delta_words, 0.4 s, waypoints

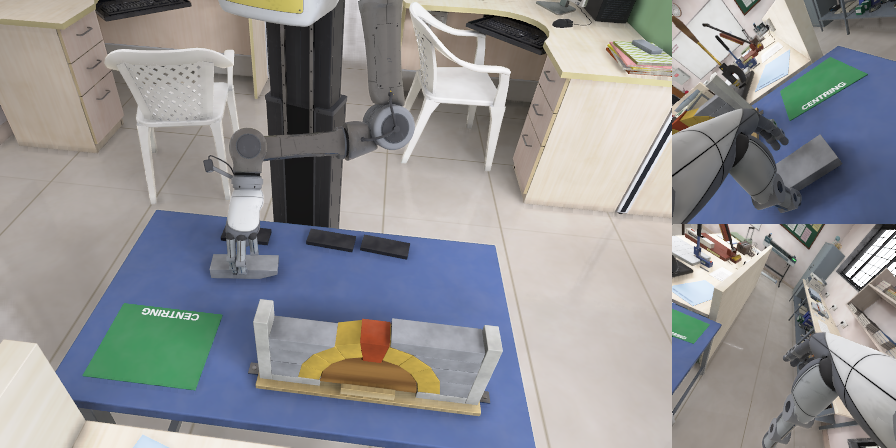R -648 304 986, 0 100 0, -39 0 -92, 104, tips 9 -10 133, 25 112 135, 7 113 135, -11 113 131. L -175 747 743, 0 100 0, -2 0 100, 69, tips 12 -8 134, 26 -93 136, 7 -94 135, -11 -43 71. Base. Camera 799, 3 66 75, 100 -4 0

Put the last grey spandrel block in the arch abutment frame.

R right 0 tipaway 0 L right 1 down 14 near 1 close 18t502489500i500510500m500510500r500500500 B500500500
